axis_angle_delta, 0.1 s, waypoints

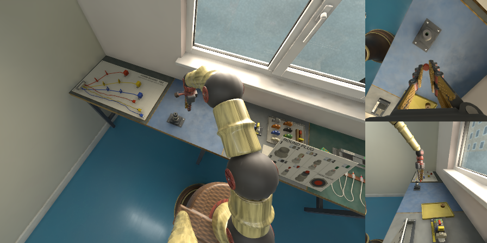R 580 419 166, 0 0 -100, 80 60 0, 17. Camera 38 224 1050, 42 19 -89, 41 -91 0

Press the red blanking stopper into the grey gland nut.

position: -4.9 7.5 -0.6; rotation: 0.01 0.04 1.00 3.9; gripper: 0.9
